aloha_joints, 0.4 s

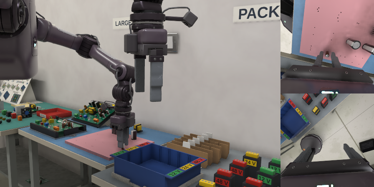R joints -3 126 -1 114 -70 31 120, 389 -425 321, 0 0 -100, 0 -100 0, 110. L joints 73 31 -102 91 -69 -15 103, 442 122 25, 0 0 -100, 72 70 0, 27. Torso joints 808. Base. Camera 230 -999 409, 24 96 -16, 97 -24 0
[1.266, 0.545, -1.782, 1.587, -1.201, -0.266, 1.791, 0.24, -0.058, 2.201, -0.011, 1.987, -1.213, 0.536, 2.102, 1.00, 0.808, 0.000, 0.000, 0.000]

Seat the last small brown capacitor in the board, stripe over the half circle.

[1.256, 0.546, -1.786, 1.582, -1.186, -0.275, 1.783, 0.07, -0.058, 2.201, -0.011, 1.987, -1.213, 0.536, 2.102, 1.00, 0.808, 0.000, 0.000, 0.000]
